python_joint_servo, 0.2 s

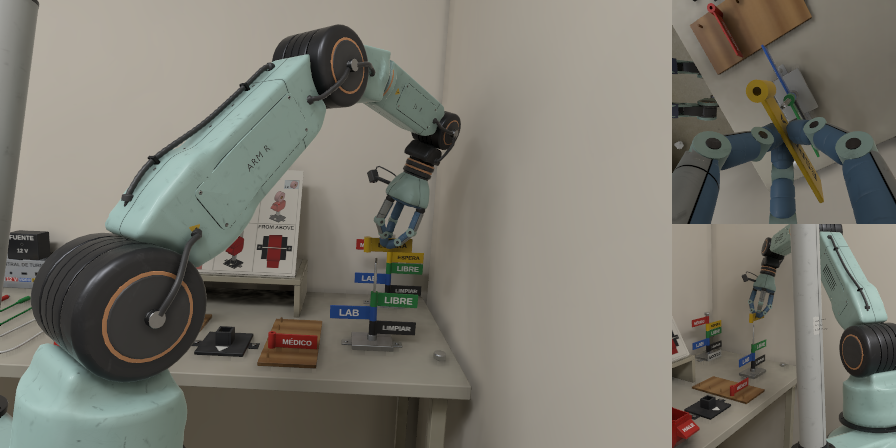R joints 6 31 64 17 85 18, 547 16 234, -13 29 -95, 88 -41 -25, 0, tips 0 -7 145, 9 5 146, -5 1 145. Torso joints 221. Base. Camera -239 -379 407, 82 55 -16, 56 -83 4
arm.servo_j([0.101, 0.542, 1.109, 0.302, 1.488, 0.309])
arm.gripper.move(0.000)
arm.move_thumb(0.000, -0.007, 0.145)
arm.move_index(0.009, 0.005, 0.146)
arm.move_middle(-0.005, 0.001, 0.145)
torso.move(0.221)
base.move(0.000, 0.000, 0.000)

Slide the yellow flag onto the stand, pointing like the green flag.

arm.servo_j([0.131, 0.544, 1.118, 0.299, 1.486, 0.276])
arm.gripper.move(0.021)
arm.move_thumb(0.000, 0.012, 0.133)
arm.move_index(-0.018, -0.011, 0.124)
arm.move_middle(0.020, -0.011, 0.124)
